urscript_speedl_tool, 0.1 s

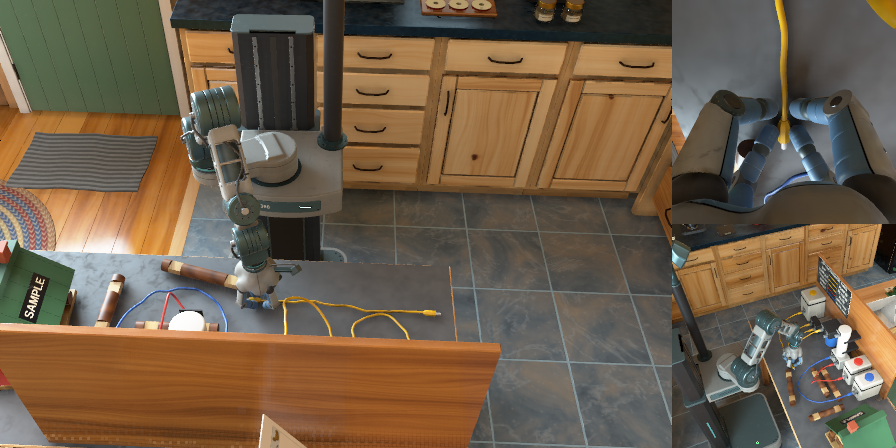R -173 1382 1037, 1 99 11, -72 8 -69, 25, tips 0 -22 157, 22 0 157, 0 22 157, -22 0 158. Base. Camera 1401, 1 73 68, 100 -1 0

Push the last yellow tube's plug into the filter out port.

speedl(in_tool([0.000, 0.000, 0.000, 0.00, 0.00, 0.00]), a=5)
rq_move(225)
set_thumb([0.000, 0.015, 0.000])
set_index([-0.011, 0.000, 0.000])
set_middle([0.000, 0.012, 0.000])
set_ring([-0.009, 0.000, -0.004])
set_base([0.000, 0.000, 0.00])
